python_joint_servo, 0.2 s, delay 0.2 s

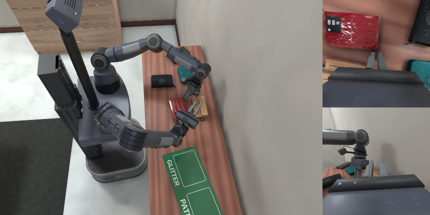R joints 56 36 32 114 91 59 17, 528 -227 155, 72 68 12, 69 -73 0, 16. L joints -16 75 36 43 -39 98 -135, 521 -71 27, -34 0 -94, 0 100 0, 9. Torso joints 464. Base. Camera 193 -875 1210, 12 53 -84, 98 -20 1
right.servo_j([0.974, 0.634, 0.562, 1.991, 1.593, 1.037, 0.301])
right.gripper.move(0.016)
left.servo_j([-0.271, 1.317, 0.636, 0.753, -0.678, 1.704, -2.356])
left.gripper.move(0.009)
torso.move(0.464)
base.move(0.000, 0.000, 0.000)

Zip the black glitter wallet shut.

left.servo_j([-0.252, 1.178, 0.623, 0.901, -0.644, 1.675, -2.003])
left.gripper.move(0.049)
